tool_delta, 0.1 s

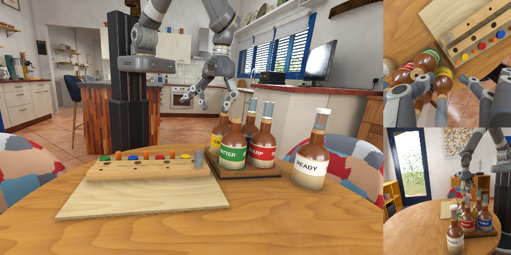R 91 97 679, -3 100 3, -89 -4 45, 54, tips 0 -40 176, 30 122 160, 0 38 178, -30 125 157. Camera 348, 1 26 97, 100 -5 0

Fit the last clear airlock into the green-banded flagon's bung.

R540503541501500500501t500500500i500504496m500500500r500499500
